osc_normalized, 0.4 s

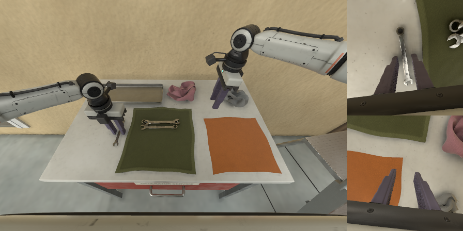R 550 -178 912, 0 9 -100, 100 0 0, 41. L 459 248 813, 0 -1 -100, -4 -100 1, 30. Base. Head 0 52. Camera 145 0 1331, 62 0 -79, 0 -100 0

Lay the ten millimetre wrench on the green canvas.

[0.000, 0.000, 0.000, 0.000, 0.000, 0.000, 0.37, 0.000, 0.000, 0.000, 0.000, 0.000, 0.013, 0.66, 0.000, 0.000, 0.000, 0.000, 0.000]
